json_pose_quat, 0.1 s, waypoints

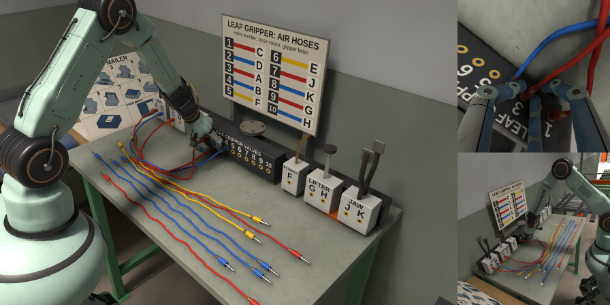R 547 23 52, 45 -15 -88, -6 98 -20, 22, tips 0 -21 146, 17 10 146, -12 10 144. Base. Camera -196 -812 752, 59 60 -54, 71 -70 0
{"arm": {"position": [0.547, 0.023, 0.052], "rotation": [0.225, -0.054, 0.969, -0.090], "gripper": 0.022, "thumb": [0.000, -0.021, 0.146], "index": [0.017, 0.010, 0.146], "middle": [-0.012, 0.010, 0.144]}, "base": [0.000, 0.000, 0.000]}

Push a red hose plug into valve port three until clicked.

{"arm": {"position": [0.542, 0.023, 0.054], "rotation": [0.224, -0.062, 0.968, -0.091], "gripper": 0.033, "thumb": [0.000, -0.024, 0.147], "index": [0.021, 0.012, 0.147], "middle": [-0.025, 0.013, 0.148]}}
